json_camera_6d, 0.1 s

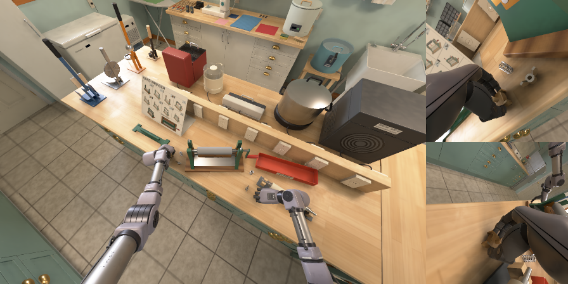R 285 327 826, 1 29 96, -100 1 1, 30, tips 15 25 124, 23 70 126, 5 70 125, -12 65 122, -32 65 109. L -293 94 959, -21 40 89, -51 73 -45, 31, tips 15 -24 124, 23 -70 126, 5 -70 125, -12 -65 121, -32 -64 109. Base. Head 0 60. Camera 902, 0 -50 -87
{"right": {"position": [0.285, 0.327, 0.826], "rotation": [0.008, 0.958, -0.286, -1.000, 0.010, 0.006], "gripper": 0.030, "thumb": [0.015, 0.025, 0.124], "index": [0.023, 0.070, 0.126], "middle": [0.005, 0.070, 0.125], "ring": [-0.012, 0.065, 0.122], "little": [-0.032, 0.065, 0.109]}, "left": {"position": [-0.293, 0.094, 0.959], "rotation": [0.834, 0.550, -0.048, -0.510, 0.733, -0.450], "gripper": 0.031, "thumb": [0.015, -0.024, 0.124], "index": [0.023, -0.070, 0.126], "middle": [0.005, -0.070, 0.125], "ring": [-0.012, -0.065, 0.121], "little": [-0.032, -0.064, 0.109]}, "base": [0.000, 0.000, 0.000], "head": [0.000, 1.048]}

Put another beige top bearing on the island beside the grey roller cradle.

{"right": {"position": [0.285, 0.327, 0.826], "rotation": [0.007, 0.958, -0.286, -1.000, 0.009, 0.006], "gripper": 0.031, "thumb": [0.015, 0.024, 0.124], "index": [0.023, 0.071, 0.125], "middle": [0.005, 0.070, 0.125], "ring": [-0.012, 0.064, 0.122], "little": [-0.032, 0.065, 0.109]}, "left": {"position": [-0.293, 0.094, 0.959], "rotation": [0.834, 0.550, -0.048, -0.510, 0.733, -0.450], "gripper": 0.031, "thumb": [0.015, -0.023, 0.124], "index": [0.023, -0.071, 0.126], "middle": [0.005, -0.070, 0.126], "ring": [-0.013, -0.065, 0.121], "little": [-0.032, -0.065, 0.109]}, "base": [0.000, 0.000, 0.000], "head": [-0.001, 1.048]}
